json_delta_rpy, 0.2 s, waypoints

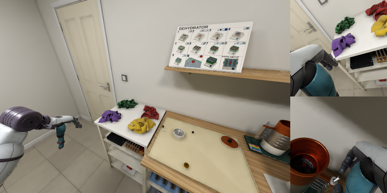R 753 -840 231, -3 0 -100, 97 -26 -2, 15, tips 24 33 134, 26 83 136, 9 54 92. L 419 552 211, 0 0 -100, -98 -18 0, 119, tips 21 14 152, 30 -130 154, 6 -130 154. Base. Camera 136 23 683, 86 22 -47, 25 -97 0

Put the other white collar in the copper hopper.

{"right": {"position": {"x": -33.0, "y": 11.7, "z": 30.0}, "rotation": {"roll": 0.5, "pitch": -0.6, "yaw": 0.0}, "thumb": {"thumb_x": 0.1, "thumb_y": -0.2, "thumb_z": 0.0}, "index": {"index_x": 0.0, "index_y": 1.0, "index_z": 0.0}, "middle": {"middle_x": 0.0, "middle_y": 0.3, "middle_z": -0.2}}, "left": {"position": {"x": -0.8, "y": -0.5, "z": 0.5}, "rotation": {"roll": 0.1, "pitch": 0.0, "yaw": 0.0}}, "base": {"forward": -0.1, "left": 0.0, "turn_left": 0.0}}
